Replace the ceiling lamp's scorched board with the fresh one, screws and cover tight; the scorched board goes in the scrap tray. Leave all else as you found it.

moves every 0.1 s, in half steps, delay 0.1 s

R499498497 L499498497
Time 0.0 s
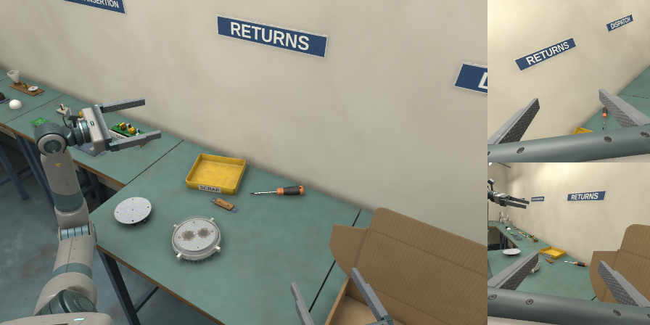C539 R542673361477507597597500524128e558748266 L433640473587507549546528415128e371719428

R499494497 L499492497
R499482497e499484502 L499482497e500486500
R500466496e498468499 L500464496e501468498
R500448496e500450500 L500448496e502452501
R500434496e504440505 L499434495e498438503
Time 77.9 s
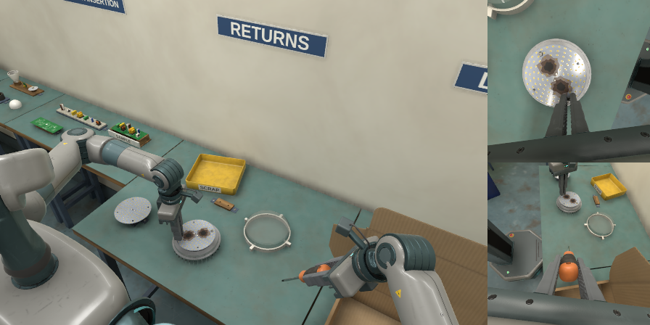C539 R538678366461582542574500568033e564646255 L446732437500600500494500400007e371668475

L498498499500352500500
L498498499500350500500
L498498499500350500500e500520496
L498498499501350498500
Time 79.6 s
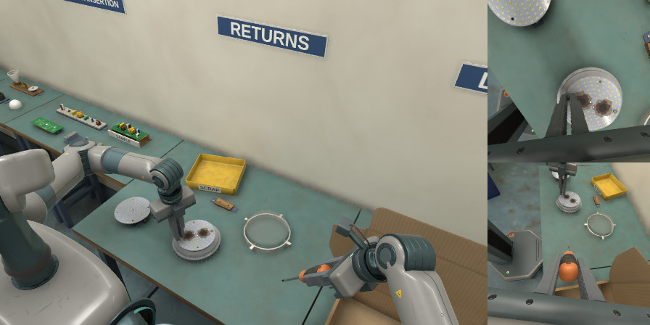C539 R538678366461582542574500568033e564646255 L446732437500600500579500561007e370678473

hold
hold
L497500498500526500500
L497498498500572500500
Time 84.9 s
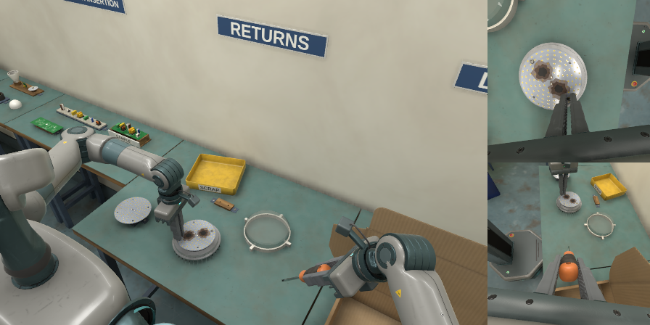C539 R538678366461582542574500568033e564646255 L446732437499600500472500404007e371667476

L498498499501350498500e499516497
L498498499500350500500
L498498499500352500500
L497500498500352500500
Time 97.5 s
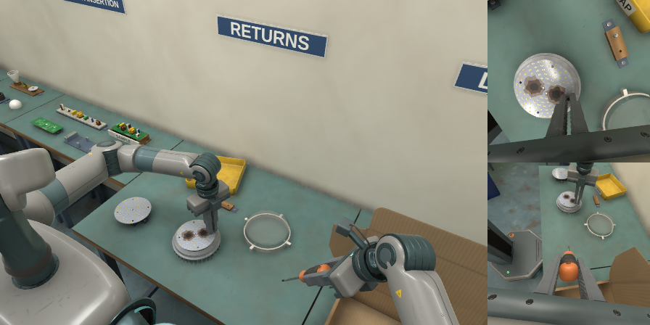C539 R538678366461582542574500568033e564646255 L472732443500600500575500567007e393676470

hold
hold
hold
L497498498500500500512
hold
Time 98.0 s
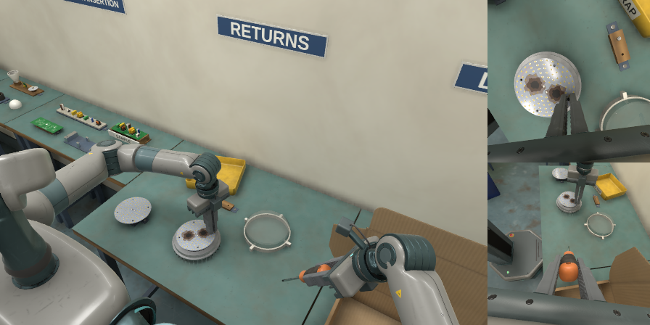C539 R538678366461582542574500568033e564646255 L472732443500600500572500569007e393676470

hold
hold
L498500499498528499500
L498500499498572499500
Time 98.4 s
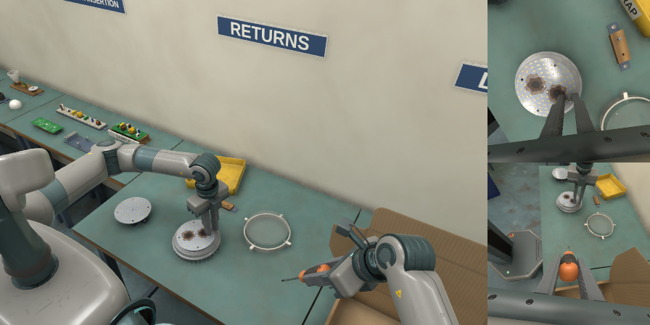C539 R538678366461582542574500568033e564646255 L472732443500600500572500569019e393676470

L497500501500614500500
L497498501500638500500
L497498501500646500500
L498498499500650500500
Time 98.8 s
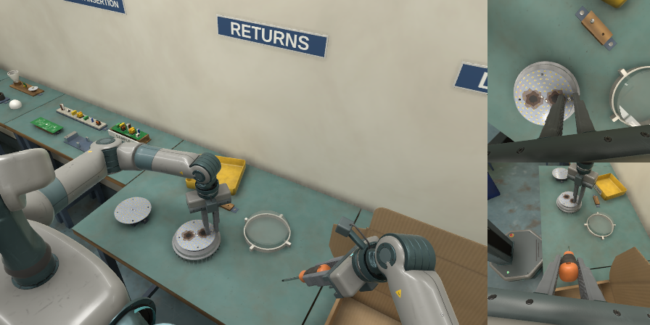C539 R538678366461582542574500568033e564646255 L472732443500600500597500524019e393674471

L498498499501650498500
L497498498500650500500
L497498501500650500500
L497498501500650500500e501472505
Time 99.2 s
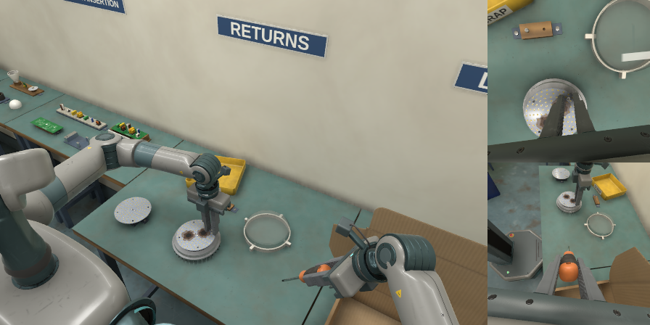C539 R538678366461582542574500568033e564646255 L472732443500600500581500442019e393670472

L498498499498650499500
L498498499498650499500
L498498499500650500500
L497498498500650500500
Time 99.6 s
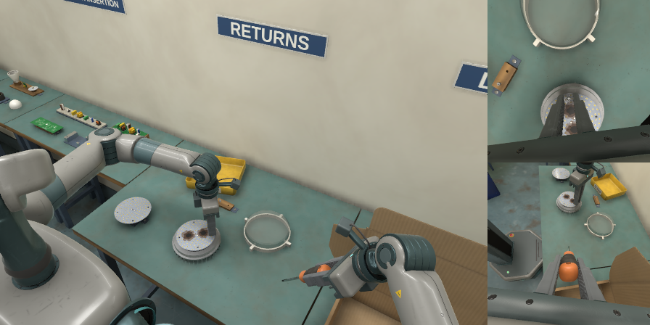C539 R538678366461582542574500568033e564646255 L472732443500600500509500400019e393666473

L497498498500650500500
L498498499500650500500
L497500501500650500500
L497498501500650500500
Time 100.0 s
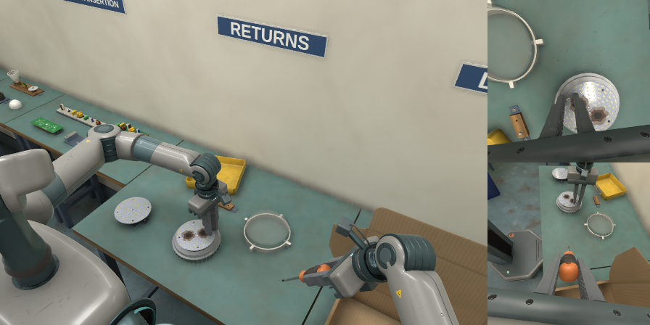C539 R538678366461582542574500568033e564646255 L472732443500600500430500428019e393663473

L497498501500650500500
L498498499500650500500
L498498499500650500500
L497498498500650500500e504482500
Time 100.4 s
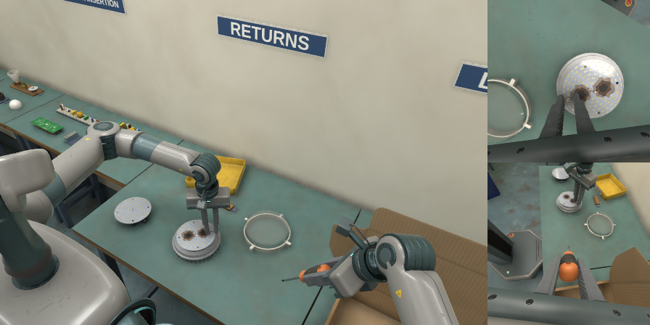C539 R538678366461582542574500568033e564646255 L472732443500600500400500506019e393661473

L497498498500650500500
L497498498500650500500
L498498499500650500500
L497498501500650500500
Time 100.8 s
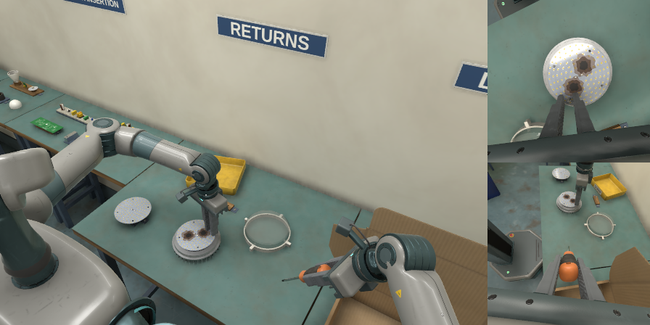C539 R538678366461582542574500568033e564645255 L472732443500600500440500580019e393658474

L497498501500626500500
L497498501500580500500
L498498499500536500481
L498498499
